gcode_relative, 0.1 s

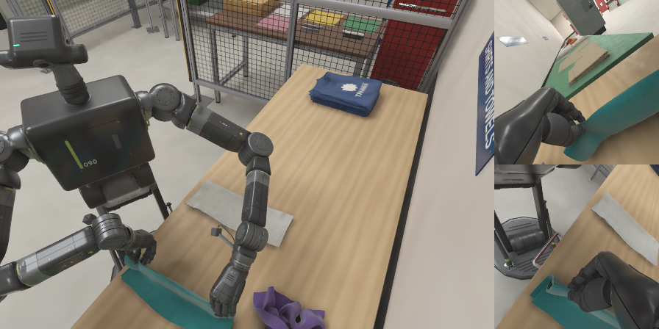R 276 -29 888, 16 -29 -94, -48 82 -33, 0, tips 14 36 125, 21 50 126, 1 51 125, -13 47 122, -28 49 109. L 537 122 889, 16 -28 -94, -48 82 -33, 0, tips 16 -39 124, 22 -53 126, 2 -50 124, -13 -47 121, -28 -49 109. Base. Camera 829 44 1761, -60 35 -72, 51 86 0

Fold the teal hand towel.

T1 G91 G1 X-5.1 Y8.1 Z-8.0 A-1.6 B-1.0 C0.0 S0.0
T2 G91 G1 X-4.6 Y7.7 Z-7.0 A-1.8 B-0.9 C0.0 S0.0
